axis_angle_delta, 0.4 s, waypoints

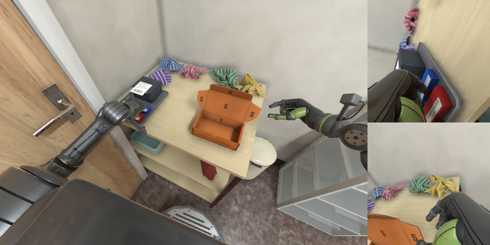R 543 -156 956, 8 84 -53, 100 -10 -1, 21, tips 15 21 124, 16 72 125, 6 43 75, -10 40 66, -22 39 60. L 436 400 828, 15 49 -86, -98 20 -6, 32, tips 15 -14 124, 15 -79 126, 6 -44 74, -10 -40 66, -22 -39 60. Base. Camera 92 26 1335, 59 22 -78, 35 -94 0

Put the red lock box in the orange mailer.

right position: 0.0 0.0 0.0; thumb: 0.0 0.0 0.0; index: 0.0 0.0 0.0; middle: 0.0 0.0 0.0; ring: -0.1 0.0 0.0; little: 0.0 0.0 0.0
left position: 0.0 0.0 -0.2; gripper: 1.4; thumb: 0.0 -0.2 0.0; index: 0.0 0.2 0.0; middle: 0.0 0.0 -0.1; ring: 0.0 0.0 -0.1; little: 0.0 0.0 -0.1
base: 0.0 0.0 0.0
